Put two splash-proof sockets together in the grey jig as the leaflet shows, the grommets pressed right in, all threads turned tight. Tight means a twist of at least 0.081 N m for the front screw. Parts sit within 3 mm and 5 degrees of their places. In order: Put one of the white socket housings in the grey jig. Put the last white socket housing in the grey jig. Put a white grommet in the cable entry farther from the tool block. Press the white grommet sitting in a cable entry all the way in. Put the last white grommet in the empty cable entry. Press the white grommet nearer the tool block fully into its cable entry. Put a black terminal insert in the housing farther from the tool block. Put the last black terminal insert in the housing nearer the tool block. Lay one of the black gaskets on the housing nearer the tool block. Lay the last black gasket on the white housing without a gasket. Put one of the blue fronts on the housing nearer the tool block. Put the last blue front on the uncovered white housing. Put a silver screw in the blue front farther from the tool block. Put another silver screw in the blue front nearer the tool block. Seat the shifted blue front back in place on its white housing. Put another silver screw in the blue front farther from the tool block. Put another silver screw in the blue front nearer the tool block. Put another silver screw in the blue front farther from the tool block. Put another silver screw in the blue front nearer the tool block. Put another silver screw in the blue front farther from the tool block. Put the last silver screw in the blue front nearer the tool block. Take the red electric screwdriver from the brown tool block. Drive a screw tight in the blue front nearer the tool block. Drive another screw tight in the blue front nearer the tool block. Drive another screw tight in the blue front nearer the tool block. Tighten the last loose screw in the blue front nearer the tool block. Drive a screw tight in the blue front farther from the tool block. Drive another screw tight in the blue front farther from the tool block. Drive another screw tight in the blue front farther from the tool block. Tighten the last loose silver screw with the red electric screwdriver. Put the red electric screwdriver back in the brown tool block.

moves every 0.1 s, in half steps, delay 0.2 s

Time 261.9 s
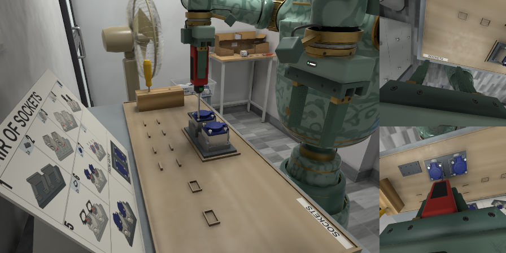C526 R503545422498600500532500405042e506498494 L547548338500600500469500595062e611507309

hold
hold
hold
R500516502
hold
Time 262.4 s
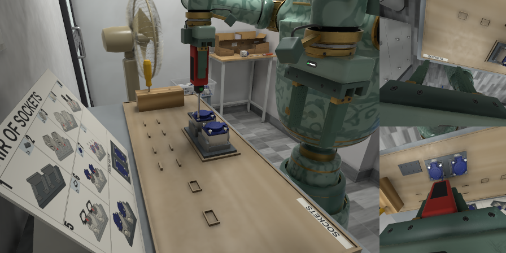C526 R503545422498600500533500406042e507498494 L547548338500600500469500595062e611507309

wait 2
R500506502
R500498500
R500496500500492498500
R500496500500478498500
R502496500500470500500
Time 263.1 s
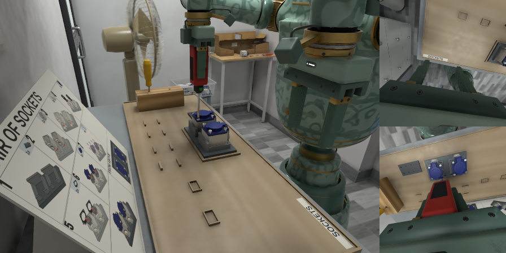C526 R503545422499600500535500406042e507497494 L547548338500600500469500595062e611507309

R502494500500470500500
R502492500500482500500
R500488502500496500500
R500484502500512500500
R500482502500524500500
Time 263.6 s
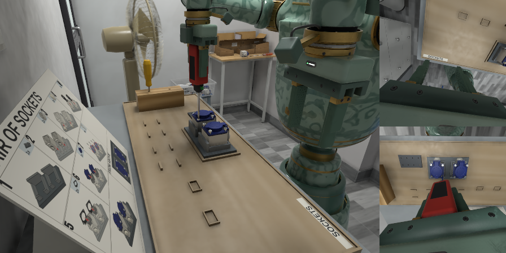C526 R503544422499600500552500415042e507496494 L547548338500600500469500595062e611507309

R502488500500518500500
hold
hold
hold
R526496512500510500500
R552494519500518500500
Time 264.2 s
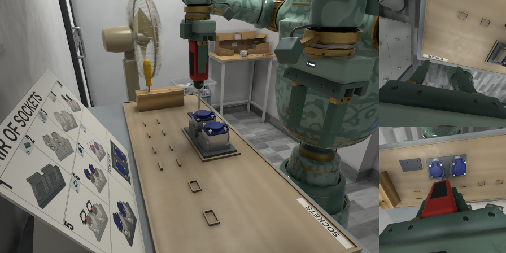C526 R503542422499600500542500409042e507495493 L547548338500600500469500595062e611507309

R556496518500518500500
R543502515500514500500
R524504508
R509504503
R502506500
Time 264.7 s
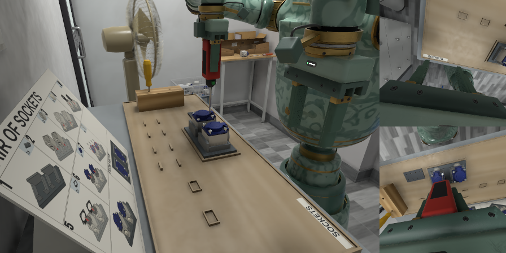C526 R513542425499600499530500405042e506496497 L547548338500600500469500595062e611507309

R502508500
R502508500
R500510502
R500516502
R500518502
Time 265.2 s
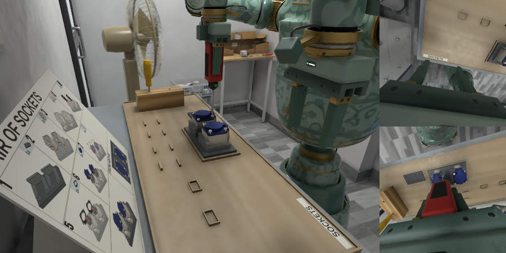C526 R514543425499600499530500405042e506497497 L547548338500600500469500595062e611507309

R500520500
R498520500
R498522502
hold
R500522502502502500500
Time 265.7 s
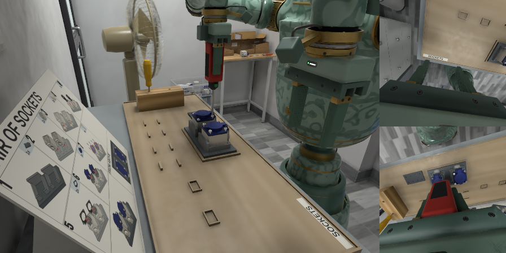C526 R514544425499600499531500405042e506498497 L547548338500600500469500595062e611507309

hold
hold
R498522502
hold
R498522502
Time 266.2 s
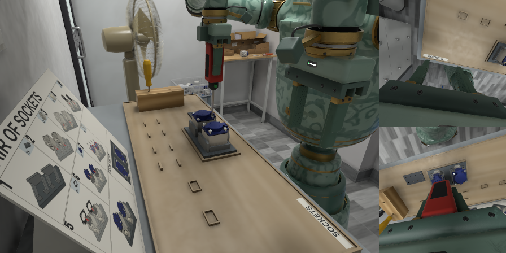C526 R514544425498600499530500404042e506498497 L547548338500600500469500595062e611507309

hold
hold
hold
hold
hold
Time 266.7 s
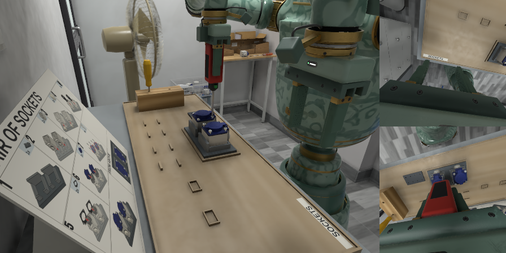C526 R514544425499600499530500405042e506498497 L547548338500600500469500595062e611507309

hold
hold
hold
hold
hold
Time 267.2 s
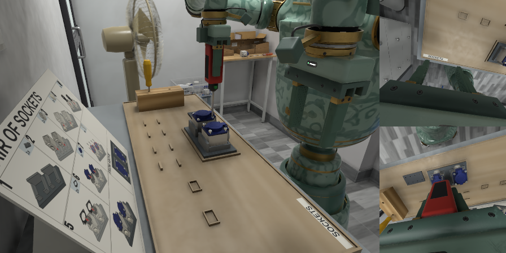C526 R514545425499600499530500405042e506498497 L547548338500600500469500595062e611507309

hold
hold
hold
hold
R498514502500506498500
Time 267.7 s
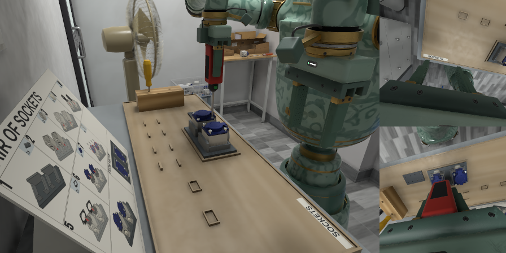C526 R514545425498600500532500405042e506498496 L547548338500600500469500595062e611507309

hold
hold
R500506502
R500498502500504498500
R500496500500492498500
R500496500500480500500
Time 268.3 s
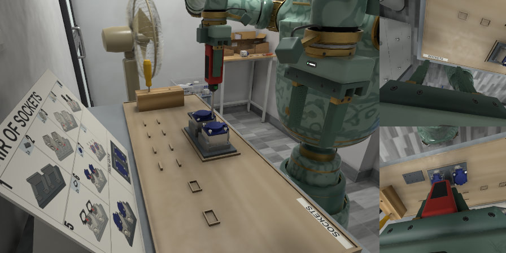C526 R514545425499600499533500406042e506498497 L547548338500600500469500595062e611507309

R502496500500472500500
R502494500500470500500
R500492500500480500500
R500488502500496500500
R500484502500514500500
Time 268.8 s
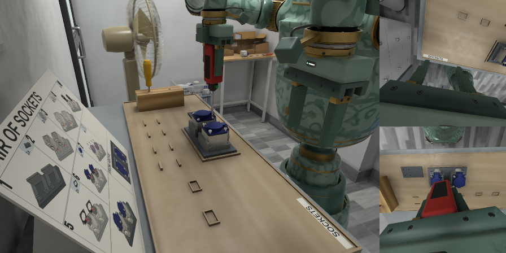C526 R514544425499600499552500415042e506496497 L547548338500600500469500595062e611507309

R502484502500524500500
R502490500500518500500
hold
hold
hold
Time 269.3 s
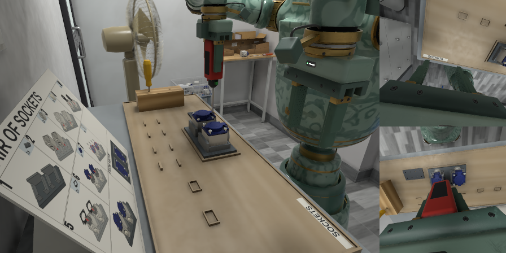C526 R514542425499600499541500409042e507495496 L547548338500600500469500595062e611507309

R510494474500508500500
R519492448500516500500
R520496444500516500500
R517502456500512500500
R508504478
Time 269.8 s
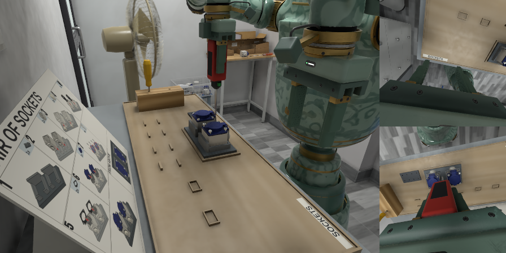C526 R516541417499600500534500406042e508495488 L547548338500600500469500595062e611507309

R503504493
R502504500
R502506500
R500510500500502500500
R500512502e498516498
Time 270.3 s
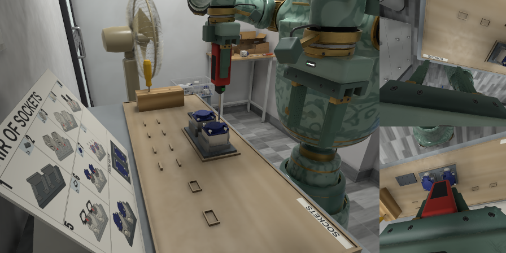C526 R517543414499600500531500405042e508496485 L547548338500600500469500595062e611507309

R502512502500500500500
R500516502
hold
R500518500
hold
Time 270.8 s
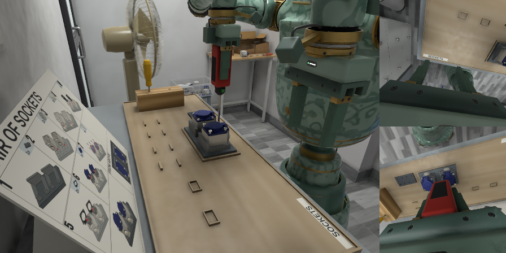C526 R517544414499600499531500405042e508497485 L547548338500600500469500595062e611506309

R500520502
hold
hold
R500520500
R500520500
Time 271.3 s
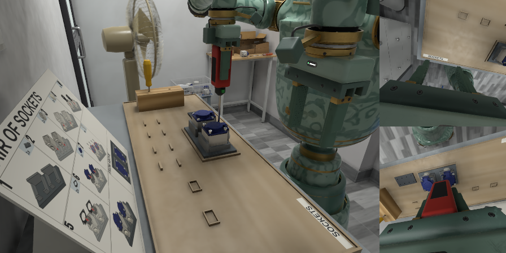C526 R517544414499600499531500405042e508498485 L547548338500600500469500595062e611506309

hold
hold
hold
hold
hold
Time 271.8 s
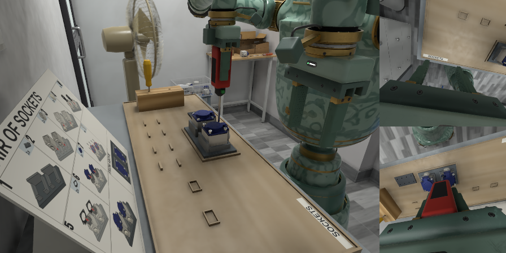C526 R517544414499600500531500405042e508498484 L547548338500600500469500595062e611506309

hold
hold
hold
hold
hold
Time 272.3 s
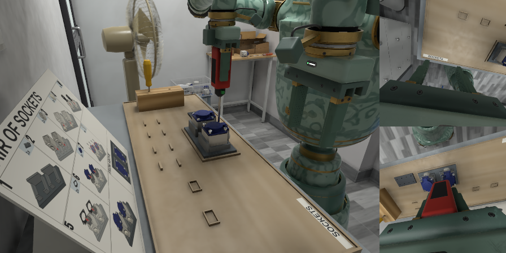C526 R517545414499600500531500405042e508498484 L547548338500600500469500595062e611506309

R500514502
hold
hold
hold
hold
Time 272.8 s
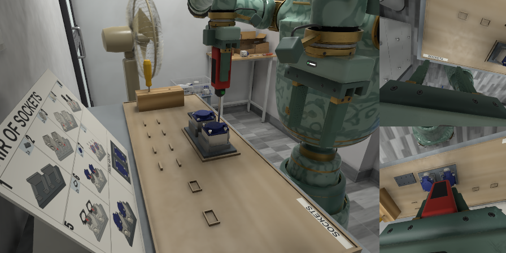C526 R517545414499600500531500405042e508498485 L547548338500600500469500595062e611506309

hold
hold
hold
hold
R498516500
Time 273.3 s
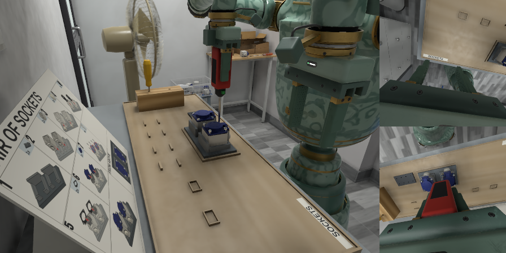C526 R517545414499600500533500406042e508498485 L547548338500600500469500595062e611506309

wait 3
R500506502
R500498502500504500500
R500496502500492500500
R502496502500478500500
R502496500500470500500
R502496500500470500500
R502492500500480500500
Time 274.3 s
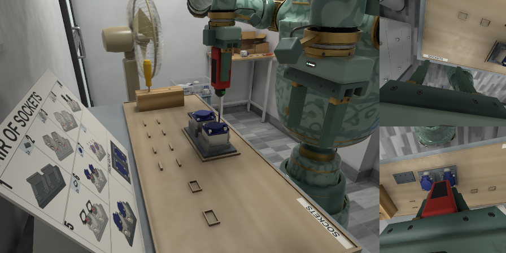C526 R518545414499600499542500409042e508497485 L547548338500600500469500595062e611506309

R502486502500494500500
R500484502500514500500
R500484502500524500500
R500488502500518500500
hold
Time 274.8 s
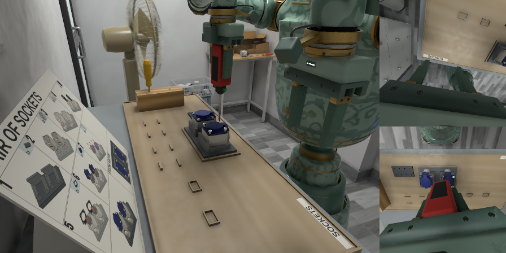C526 R518542414499600499547500412042e509495485 L547548338500600500469500595062e611506309

R502498500
hold
hold
hold
R475494494500508500500
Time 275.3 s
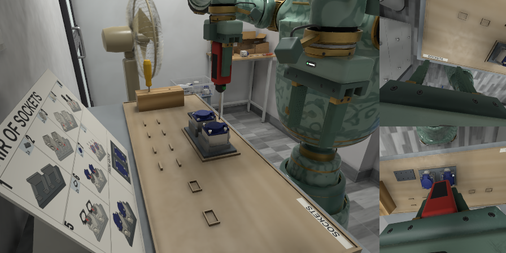C526 R518542414499600499542500409042e509495485 L547548338500600500469500595062e611506309

R451492486500518500500
R446496483500518500500
R459502487500514500500
R479504494
R494504499
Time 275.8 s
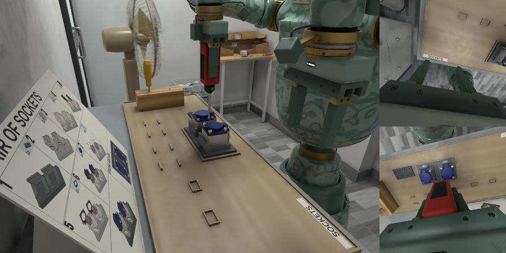C526 R508542411500600500531500405042e509495482 L547548338500600500469500595062e611506309

R500504500
R500506500
R502508500
R502510502
R502514502
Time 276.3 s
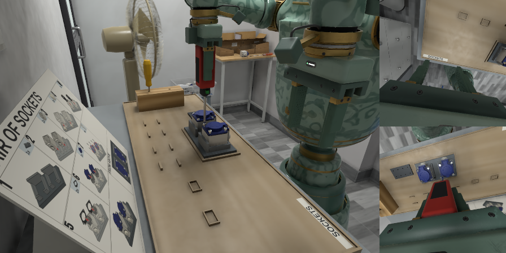C526 R506543410499600500530500405042e509496482 L547548338500600500469500595062e611506309

R500518500
R500518500
R500518500
hold
R500520500
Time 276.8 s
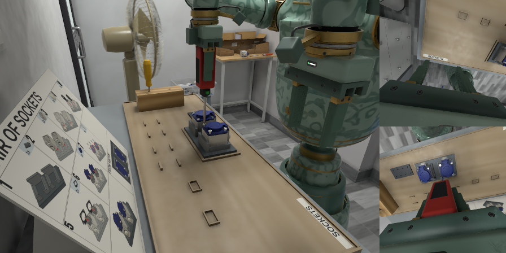C526 R507544410499600500531500405042e509496482 L547548338500600500469500595062e611506309

hold
R500520500
R500522500
hold
hold
